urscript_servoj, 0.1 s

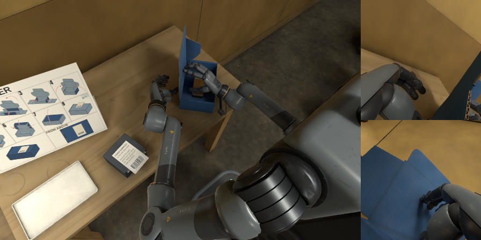R joints -12 -6 -4 96 122 -32 -117, 562 -42 903, 80 48 -38, 41 3 91, 89, tips 18 -1 124, 29 106 123, 6 104 124, -18 104 121. L joints 14 43 -46 101 28 -7 88, 579 49 931, 12 -92 -38, -99 -13 -1, 47, tips 17 -13 123, 26 -77 125, 6 -77 124, -15 -77 121. Torso joints 731. Base. Camera 130 406 1694, 34 -33 -88, -62 -78 5
servoj([-0.2076, -0.1070, -0.0625, 1.6709, 2.1333, -0.5505, -2.0346]) # right
rq_move(18) # right
set_thumb([0.018, -0.001, 0.124]) # right
set_index([0.029, 0.106, 0.123]) # right
set_middle([0.006, 0.104, 0.124]) # right
set_ring([-0.018, 0.104, 0.121]) # right
servoj([0.2401, 0.7443, -0.7998, 1.7613, 0.4858, -0.1265, 1.5371]) # left
rq_move(131) # left
set_thumb([0.017, -0.013, 0.123]) # left
set_index([0.026, -0.077, 0.125]) # left
set_middle([0.006, -0.077, 0.124]) # left
set_ring([-0.015, -0.077, 0.121]) # left
set_torso([0.731])
set_base([0.000, 0.000, 0.0000])

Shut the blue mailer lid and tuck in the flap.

servoj([-0.2044, -0.1049, -0.0642, 1.6684, 2.1288, -0.5442, -2.0338]) # right
rq_move(6) # right
set_thumb([0.018, -0.005, 0.123]) # right
set_index([0.030, 0.111, 0.121]) # right
set_ring([-0.018, 0.103, 0.121]) # right
servoj([0.2442, 0.8472, -0.7859, 1.8090, 0.5194, -0.1462, 1.5575]) # left
rq_move(97) # left
set_thumb([0.017, -0.004, 0.123]) # left
set_index([0.026, -0.079, 0.125]) # left
set_middle([0.006, -0.079, 0.124]) # left
set_ring([-0.015, -0.079, 0.121]) # left
